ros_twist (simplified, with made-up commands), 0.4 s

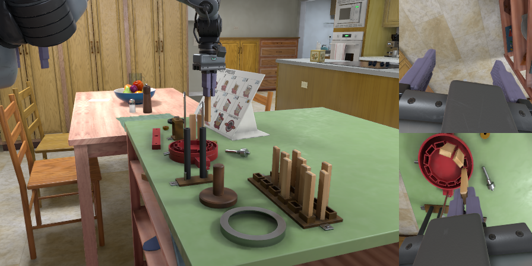R 484 -505 208, -1 0 -100, 70 -71 -1, 8. L 387 63 298, 0 0 -100, 0 -100 0, 94. Base. Camera -613 -698 380, 94 19 -27, 20 -98 0

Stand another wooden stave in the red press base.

right_twist: {linear: {x: 0.001, y: 0.001, z: -0.136}, angular: {x: 0.00, y: 0.00, z: 0.00}}
right_gripper: {position: 0.000}
left_twist: {linear: {x: 0.000, y: 0.000, z: 0.000}, angular: {x: 0.00, y: 0.00, z: 0.00}}
left_gripper: {position: 0.094}
cmd_vel: {linear: {x: 0.000, y: 0.000}, angular: {z: 0.000}}
